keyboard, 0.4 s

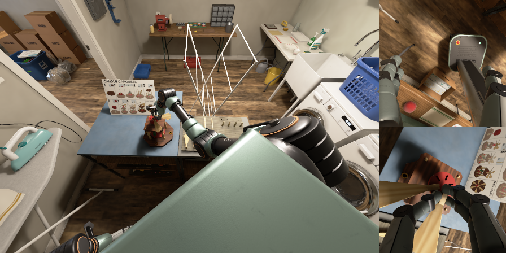R -224 632 528, -48 86 17, -39 -38 84, 0, tips 0 -10 145, 12 6 146, -12 9 148. L -308 673 -91, -4 100 -2, 81 4 59, 126, tips 0 75 145, 12 -74 147, -12 -74 147. Base. Camera 1684, 0 82 57, 100 0 0

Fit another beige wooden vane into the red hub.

R> a1 f5 x1
